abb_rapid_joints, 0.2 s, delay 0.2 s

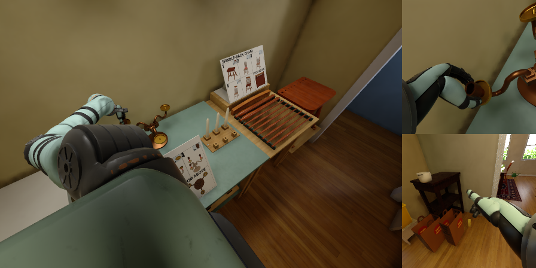R joints -28 44 44 99 55 -54 89, 276 -707 337, 74 6 -67, 8 -100 0, 0, tips 54 81 67, 19 68 88, 4 70 94. L joints -42 50 40 72 65 -51 39, 43 788 200, 1 -2 -100, -33 -94 2, 35, tips 13 -16 104, 20 -63 105, 6 -63 105. Torso joints 417. Base. Head 54 50. Camera 35 62 785, 37 52 -77, 81 -59 0
T_ROB_R: MoveAbsJ [-27.6,44.2,44.1,98.8,55.3,-53.7,89.3], vmax, fine, tool0;
T_ROB_R: g_MoveTo 0.0;
T_ROB_R: Set_thumb [54.4,80.5,67.3];
T_ROB_R: Set_index [19.0,67.9,88.1];
T_ROB_R: Set_middle [4.2,70.4,93.7];
T_ROB_L: MoveAbsJ [-41.6,50.4,39.5,71.8,65.4,-50.7,39.4], vmax, fine, tool0;
T_ROB_L: g_MoveTo 34.6;
T_ROB_L: Set_thumb [13.0,-15.7,104.5];
T_ROB_L: Set_index [20.0,-62.8,105.5];
T_ROB_L: Set_middle [5.6,-63.0,105.5];
Set_torso [417.2];
Set_base [0.0,0.0,0.0];
Set_head [54.0,50.0];

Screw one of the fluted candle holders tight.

T_ROB_R: MoveAbsJ [-27.7,44.2,44.1,98.9,55.4,-53.6,89.3], vmax, fine, tool0;
T_ROB_R: Set_thumb [54.0,80.8,67.1];
T_ROB_R: Set_index [19.1,68.0,88.1];
T_ROB_R: Set_middle [4.3,70.1,93.8];
T_ROB_L: MoveAbsJ [-26.9,47.7,42.1,72.0,45.1,-89.0,100.0], vmax, fine, tool0;
T_ROB_L: g_MoveTo 34.9;
T_ROB_L: Set_thumb [13.4,-15.9,104.5];
T_ROB_L: Set_index [19.9,-63.5,105.4];
T_ROB_L: Set_middle [5.6,-62.3,105.4];
Set_base [0.0,0.1,0.0];
Set_head [53.9,50.0];
